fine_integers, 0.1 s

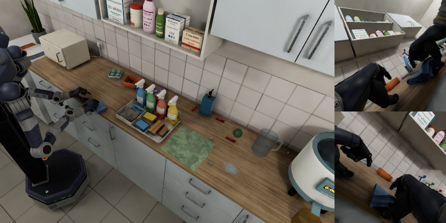R 481 4 33, 59 32 -74, 65 36 67, 39, tips 15 9 125, 15 82 126, 6 44 74, -10 40 66, -21 39 59. L 447 130 45, 85 -22 -49, -47 12 -87, 28, tips 15 -17 124, 15 -76 126, 6 -43 74, -10 -40 66, -21 -39 59. Base. Camera 422 -1304 1197, 34 63 -70, 91 -41 7
48145,361,3319,13309,22664,8711,3923,1466,872,12456,1486,8192,12551,598,4400,7406,-987,4018,6629,-2096,3948,5902,44744,13027,4459,-13956,17997,-10613,2822,1509,-1672,12449,1509,-7646,12561,596,-4343,7404,-997,-4037,6620,-2112,-3908,5950,0,0,0

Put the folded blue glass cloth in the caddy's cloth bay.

48067,302,3184,13310,22659,8704,3449,1467,1080,12456,1486,7697,12551,576,4412,7430,-992,4031,6559,-2135,3953,5861,44750,13036,4457,-13954,17996,-10610,2819,1523,-1621,12482,1517,-7672,12565,568,-4367,7386,-1000,-4044,6635,-2042,-3927,5930,-8,14,-2
